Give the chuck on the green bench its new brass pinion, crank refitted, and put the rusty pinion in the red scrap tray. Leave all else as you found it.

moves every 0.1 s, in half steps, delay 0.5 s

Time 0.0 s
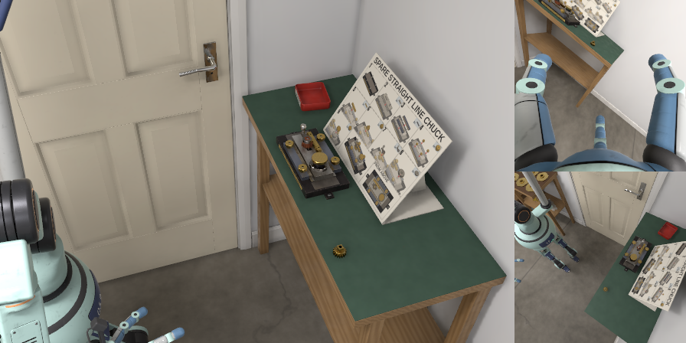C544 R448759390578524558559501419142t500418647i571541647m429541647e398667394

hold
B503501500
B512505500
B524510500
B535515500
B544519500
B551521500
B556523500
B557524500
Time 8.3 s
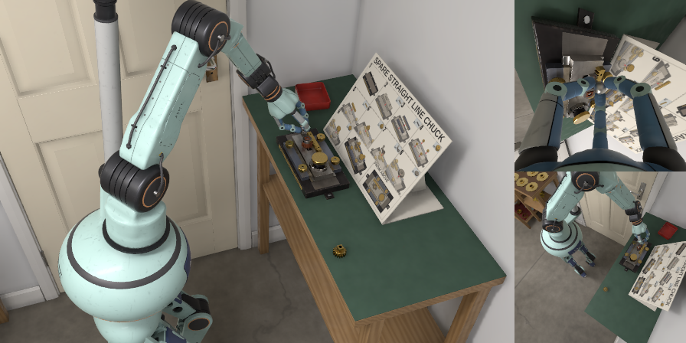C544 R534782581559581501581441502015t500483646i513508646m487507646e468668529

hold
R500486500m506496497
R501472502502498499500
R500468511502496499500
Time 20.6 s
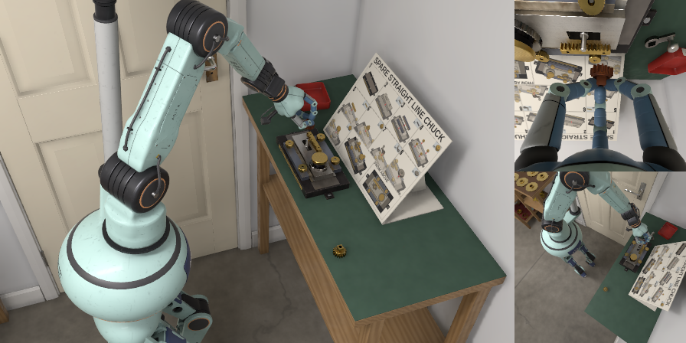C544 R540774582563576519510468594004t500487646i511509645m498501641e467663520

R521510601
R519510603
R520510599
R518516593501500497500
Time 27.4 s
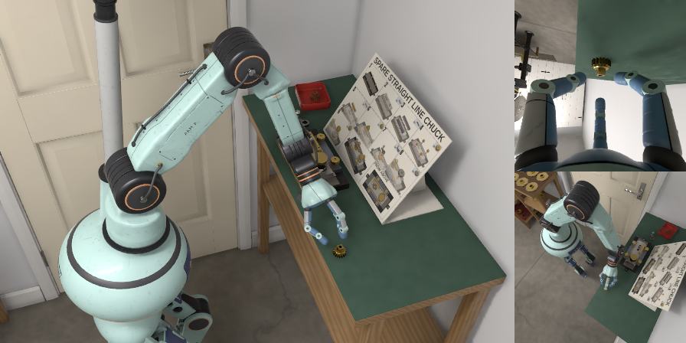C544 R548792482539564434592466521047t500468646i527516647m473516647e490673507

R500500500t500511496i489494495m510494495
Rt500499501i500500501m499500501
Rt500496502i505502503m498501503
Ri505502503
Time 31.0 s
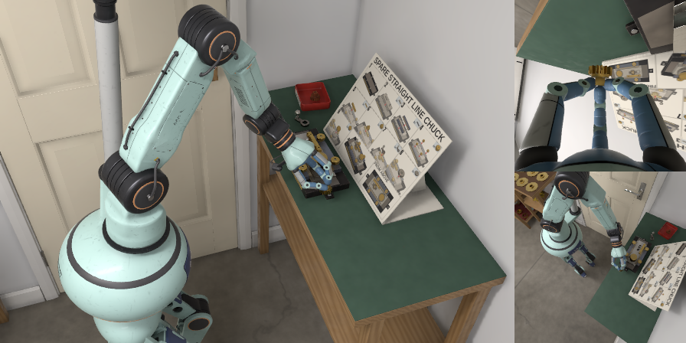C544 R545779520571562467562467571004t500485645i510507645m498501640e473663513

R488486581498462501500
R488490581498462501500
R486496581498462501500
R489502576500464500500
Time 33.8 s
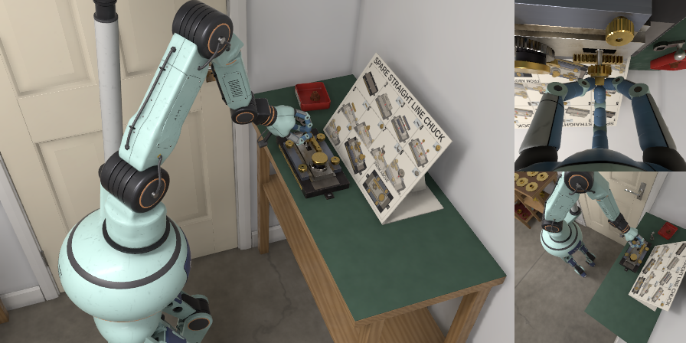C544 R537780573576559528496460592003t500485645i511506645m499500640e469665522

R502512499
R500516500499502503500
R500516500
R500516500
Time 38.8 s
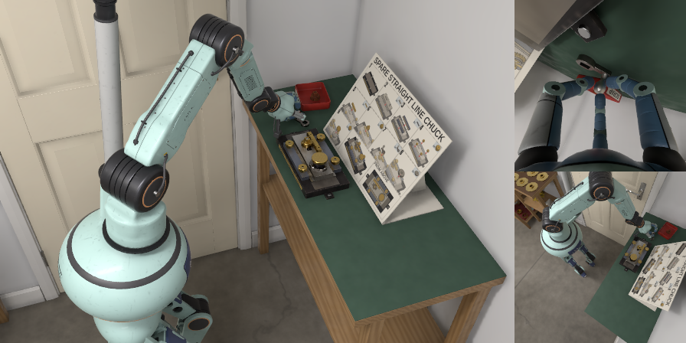C544 R533797616555566551432500573019t500483646i514508645m484509645e475684541

R501480497t500503499i496497498m502499499
R500460494500502500500
R500446481500508500500
R501440466500514500500i496496498m503498499
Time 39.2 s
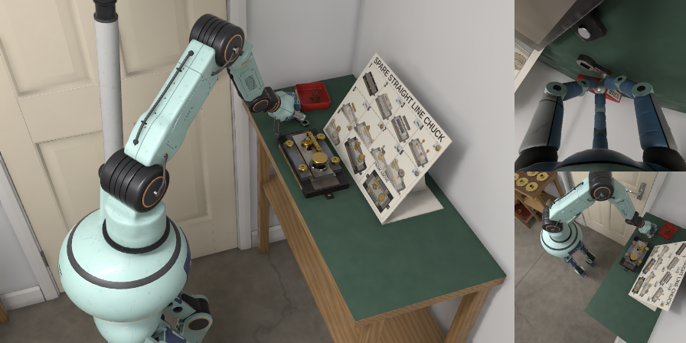C544 R533797616555566551432500573016t500484645i513508645m486508644e475684541

R502444444500522500500t500504498i495496497
R501450425500528500500t500505498i494495497m505497498
R502456416500532500500
R504458414497534499500
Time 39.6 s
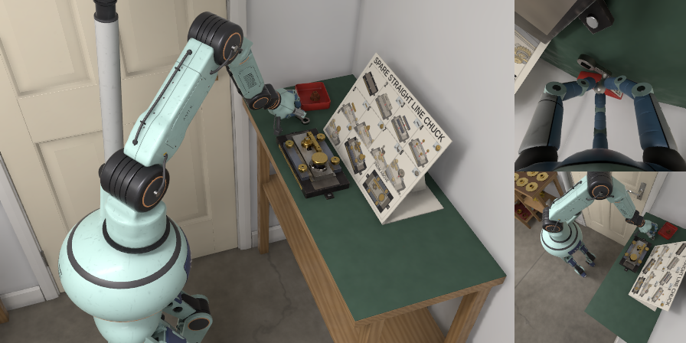C544 R533793615556566551433500574016t500483645i513508645m486508644e474681539

R502464416497534499500
R501478423498532501500
R502502444498524501500
R504522469499514498500
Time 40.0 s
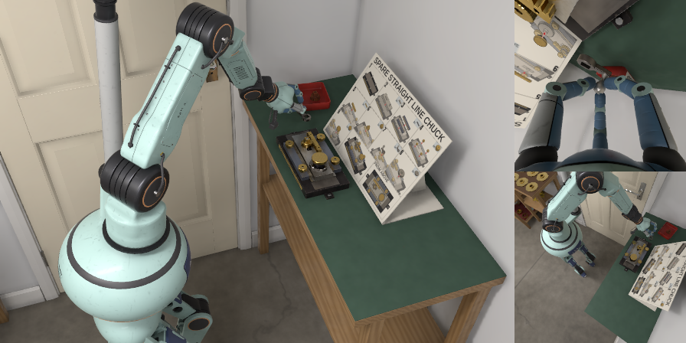C544 R534780603563566542445500583016t500484645i513508645m486508644e469670531

R502520487
R501508496
R499500498
hold
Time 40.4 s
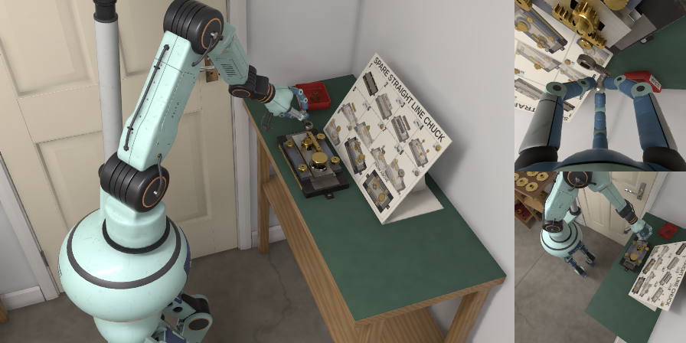C544 R534773585571566526466500594015t500484645i513507645m487508644e464663523

R500500500498502501500
R499508503496504501500
R499514503495506504500
R500514500i494494496
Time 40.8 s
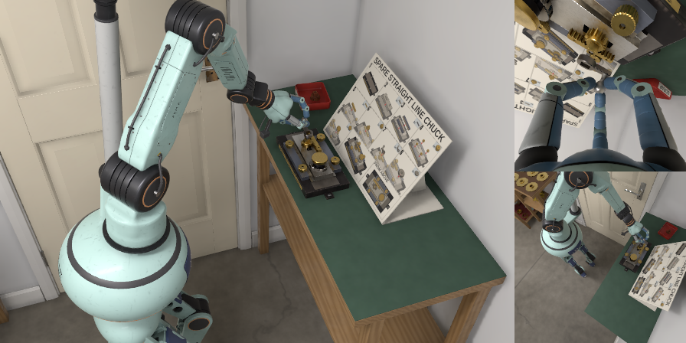C544 R535776580573565521472500596015t500484645i513507645m487508644e465664524

R500510500498502501500
R499508498
R500506500
R500504500
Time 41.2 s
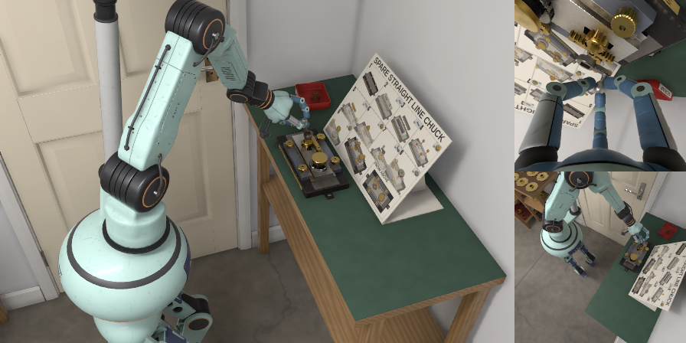C544 R534777580573566519473501596015t500484645i513507645m487508644e465664525

hold
R499502498
hold
hold
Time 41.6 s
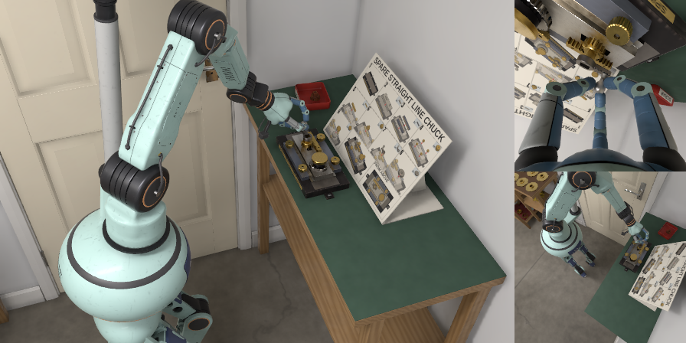C544 R534779580572567516476503597015t500483646i513507645m487508644e466666527

R501498497509502501500
R501496497515502501500i495496497m504495497
R501498497511502500500
hold
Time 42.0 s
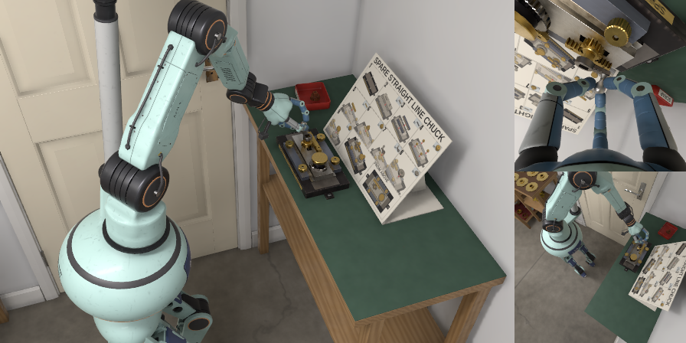C544 R534780581572567516476503597015t500484645i513507645m486508645e466666527

R500504500
R500506500
hold
hold
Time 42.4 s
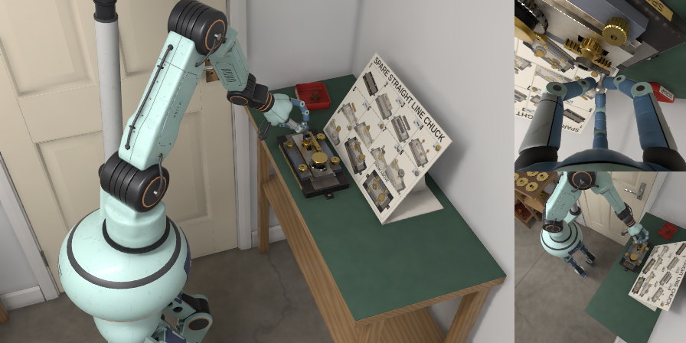C544 R534780580572566519476497597015t500484645i513506645m486508644e466665526

hold
R500498500499502496500
R500494500496504495500
R500496500497504497500
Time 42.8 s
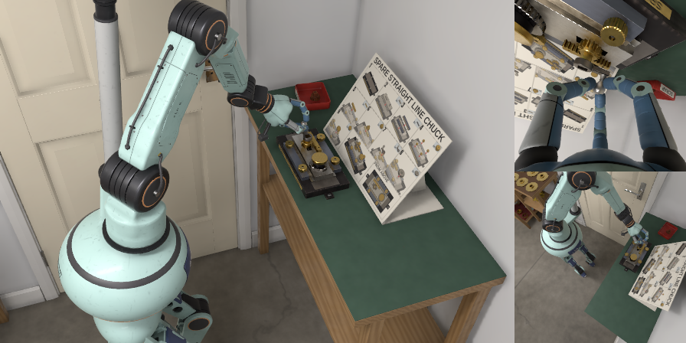C544 R534780580572566520477496597015t500484645i513506644m486508644e467666526

Ri495498498
hold
hold
R500498500504498501500
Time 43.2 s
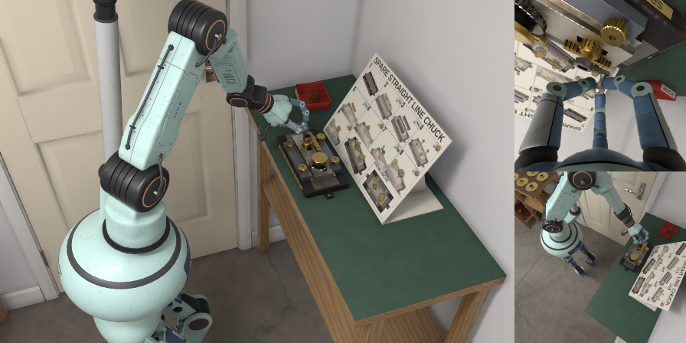C544 R534780580574565519478497597015t500484645i513506644m486508644e467666527

R498498501508498499500
hold
R500498500503500501500
hold
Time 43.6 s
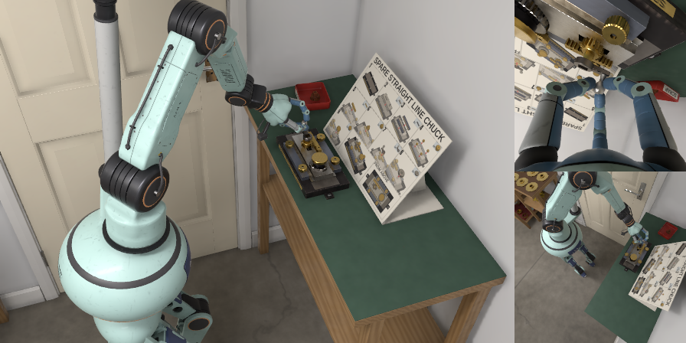C544 R534779580574565517479498598015t500484646i512507644m485507644e466666527

R500500500
hold
R501502502497498499500
R501502502496496499500
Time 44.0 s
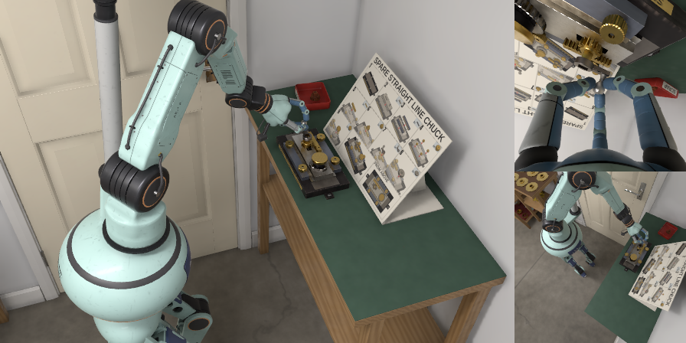C544 R534779580574564520478494597015t500484646i512507644m485507644e466666527

R500504500
R499506498
hold
R500502500
hold
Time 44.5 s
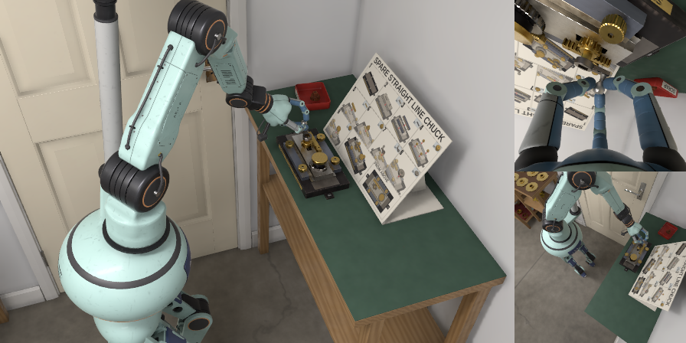C544 R534779581574564521478494597015t500484646i512507644m485507644e466666527

hold
R500502500502500499500
R500504500503500501500
R500506500503498501500t500506498i496497499
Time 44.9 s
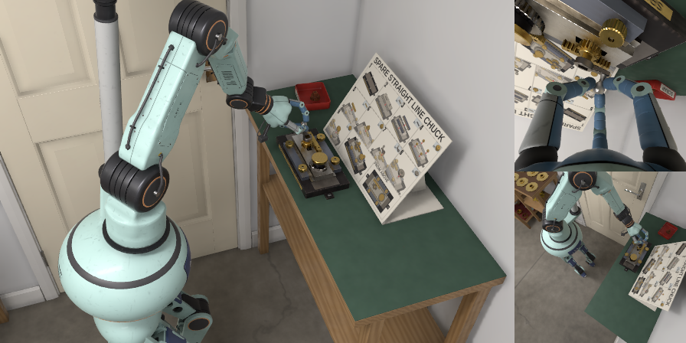C544 R534780580574564521477495597015t500484646i512507644m485507644e467666527

R500506500504500501500
R497506499505500502500
R500504500505500502500
R500502500
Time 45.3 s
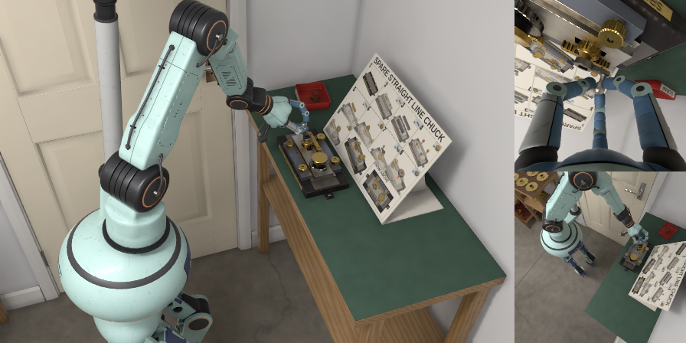C544 R534781580574564521477495597015t500484646i512507644m485507644e467666527

hold
hold
hold
Rt500503499i498499499m503498499
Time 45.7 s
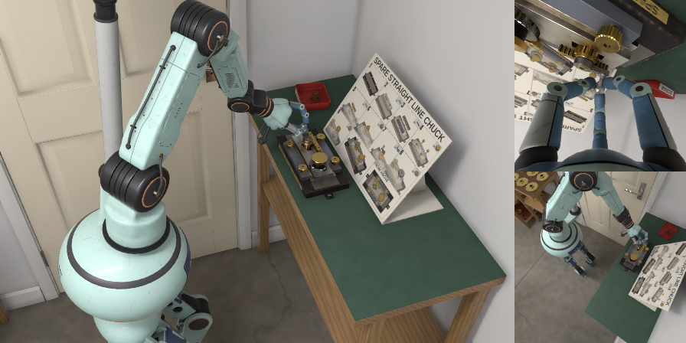C544 R534782580573564524476491597015t500484646i513507645m485507644e468667527

Rt500500499i499500500m501500500
R497498499t500498500i502501500m498501500
R495494498t500496500i504502500m496502500
R490480495t500489500i511507500m490506500
R481462494t500477501i521513501m479512502
R467442490t500474501i524515501m477514502
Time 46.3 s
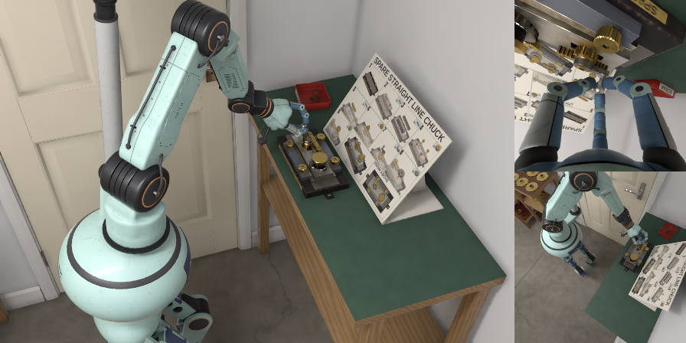C544 R534782581573564524477490597015t500484646i513507645m485508644e468667527

R457428485m484510501
R450422484m492505500
R449426482m497502500
R459442485
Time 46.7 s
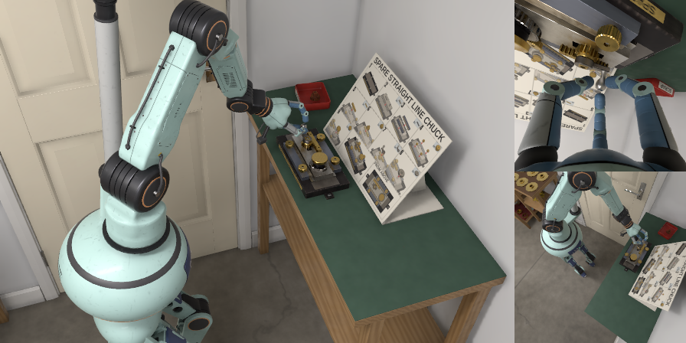C544 R533780580573564524477490597026t500478646i517509646m481510645e467665526

R469458490
R485478495
hold
R501500502
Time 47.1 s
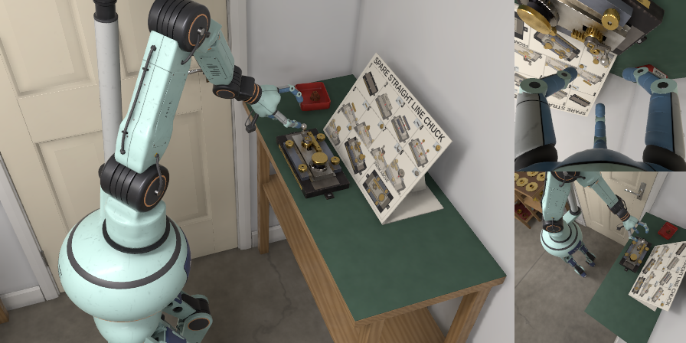C544 R524765577573564524476490597077t500453647i540523647m460523646e456656515

hold
hold
hold
hold
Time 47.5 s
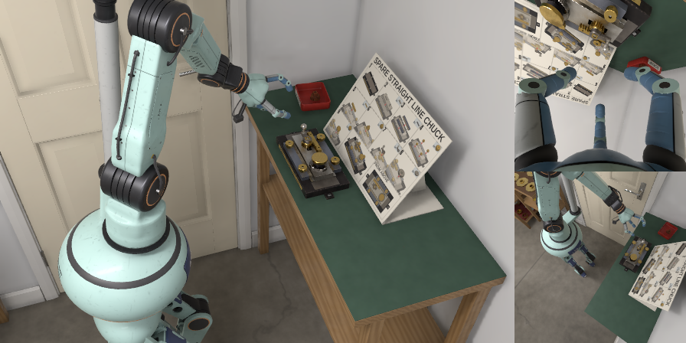C544 R517756575573564524476490597079t500453647i541524647m459524647e450651506

hold
hold
hold
hold
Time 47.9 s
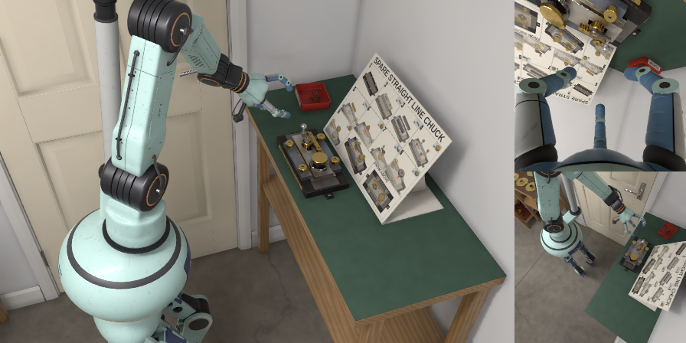C544 R517756575573564524477490597079t500453647i541524647m459524647e450651506

hold
hold
hold
hold
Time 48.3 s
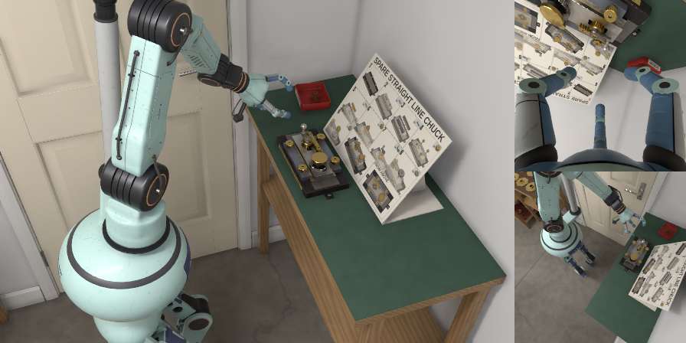C544 R517756575573564524477490597079t500453647i541524647m459524647e450651506

hold
hold
hold
hold
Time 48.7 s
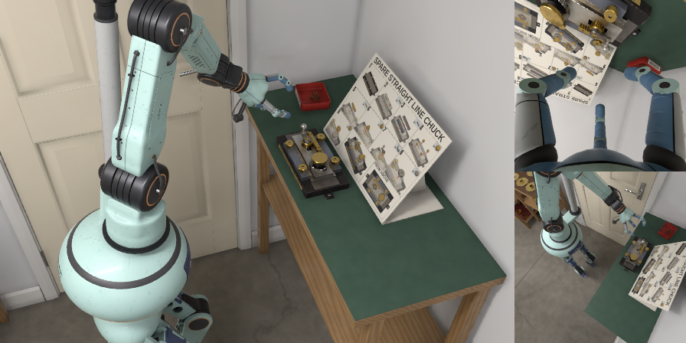C544 R517756575573564524477490597079t500453647i541524647m459524647e450651506

done
